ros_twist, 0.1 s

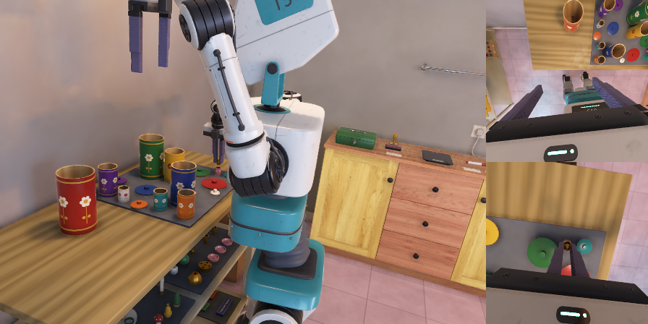R 365 -588 75, -2 -14 -99, -99 16 0, 17. L 360 97 554, 0 0 -100, 0 -100 0, 128. Base. Camera -73 972 676, 19 -92 -35, -97 -24 9

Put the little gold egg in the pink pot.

right_twist: {linear: {x: 0.001, y: -0.005, z: -0.020}, angular: {x: 0.00, y: 0.00, z: 0.00}}
right_gripper: {position: 0.013}
left_twist: {linear: {x: 0.000, y: 0.000, z: 0.000}, angular: {x: 0.00, y: 0.00, z: 0.00}}
left_gripper: {position: 0.128}
cmd_vel: {linear: {x: 0.000, y: 0.000}, angular: {z: 0.00}}
